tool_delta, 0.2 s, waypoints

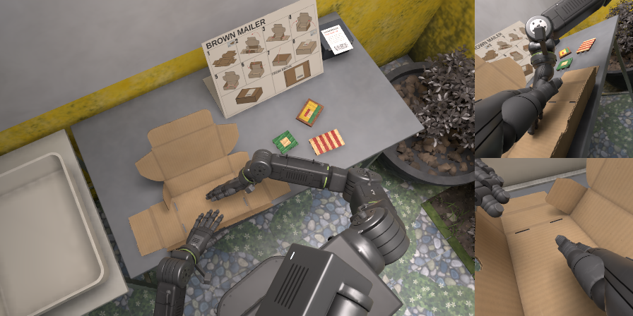R -24 1240 302, 0 76 -65, -92 26 30, 25, tips 47 87 62, 22 120 82, 4 129 85, -14 122 81, -33 104 71. L -78 1170 181, 25 97 9, -31 16 -94, 29, tips 56 -80 67, 21 -116 86, 4 -126 89, -15 -121 83, -33 -103 71. Base. Camera 2050, 0 93 36, 100 0 0

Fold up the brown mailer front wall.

R496497511508503504499t500500500m500500500r488474518l500500500 L500499501500500500539t485569536i496522515m500527515r503520514l505507509 B500500500
